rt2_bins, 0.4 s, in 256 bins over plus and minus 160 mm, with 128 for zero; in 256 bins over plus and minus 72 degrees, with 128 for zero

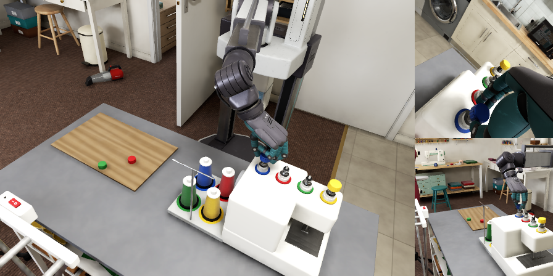R 640 368 276, 1 1 -100, -20 98 1, 26, tips 15 27 122, 23 67 123, 7 68 123, -8 31 78, -18 33 70. Base. Camera 1201 523 798, -65 -39 -65, -56 82 6

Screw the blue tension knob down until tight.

0 128 128 128 128 128 128 233 129 135 126 128 123 127 128 125 127 128 127 125 129 127 125 128 128 128
